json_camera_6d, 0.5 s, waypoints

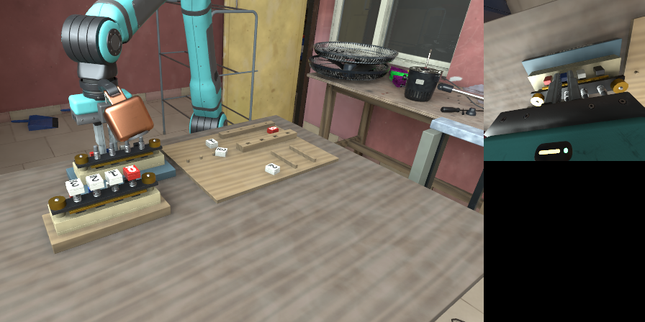R -285 -25 747, -5 88 47, 81 -24 53, 12. Camera 402, 5 -88 -47
{"arm": {"position": [-0.285, -0.025, 0.747], "rotation": [-0.580, -0.407, 0.706, 0.813, -0.236, 0.532], "gripper": 0.012}}

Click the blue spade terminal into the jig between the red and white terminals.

{"arm": {"position": [-0.284, -0.026, 0.745], "rotation": [-0.580, -0.407, 0.706, 0.813, -0.236, 0.532], "gripper": 0.027}}
